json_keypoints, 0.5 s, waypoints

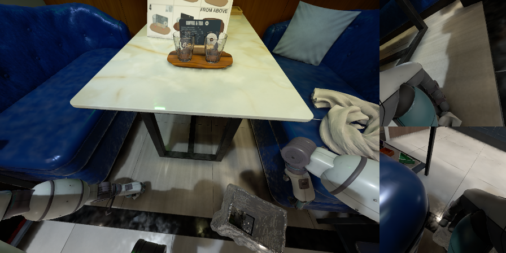R 575 -397 336, 23 -17 -96, -93 -33 -16, 62, tips 21 17 153, 30 99 155, 6 99 155. L 408 395 21, 3 2 -100, -66 75 -1, 28, tips 22 -24 154, 30 -74 155, 6 -71 155. Base. Camera 329 19 972, 59 16 -79, 26 -97 0
{"right": {"points": [547.9, -377.6, 451.0, 613.2, -383.9, 342.6, 537.1, -411.0, 329.2], "thumb": [21.0, 17.1, 153.0], "index": [29.8, 99.4, 154.7], "middle": [5.8, 99.5, 154.6]}, "left": {"points": [404.9, 393.7, 140.7, 392.3, 413.5, 20.6, 423.8, 377.5, 20.9], "thumb": [21.6, -23.9, 153.7], "index": [29.7, -73.5, 154.7], "middle": [5.8, -70.6, 154.5]}, "base": [0.0, 0.0, 0.000]}

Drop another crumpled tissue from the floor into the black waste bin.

{"right": {"points": [547.9, -376.8, 450.8, 613.6, -383.1, 342.4, 537.0, -410.6, 328.9], "index": [29.8, 99.2, 154.1], "middle": [5.8, 99.6, 154.6]}, "left": {"points": [404.5, 393.4, 146.2, 400.8, 403.2, 26.0, 416.8, 384.9, 26.5], "thumb": [21.5, -39.1, 153.9], "index": [29.8, -62.5, 155.1], "middle": [5.8, -61.0, 154.7]}, "base": [0.2, 0.1, 0.000]}
